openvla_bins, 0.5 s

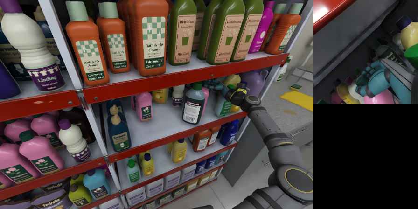R 256 -107 690, -96 -19 20, 27 -56 78, 27, tips 13 18 105, 20 57 105, 5 58 105. Base. Head -9 37. Camera 1573, 0 -80 -60

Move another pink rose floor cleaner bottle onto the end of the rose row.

128 122 125 128 128 128 32 128 136 125 127 123 126 128 123 127 128 128 128 128 128
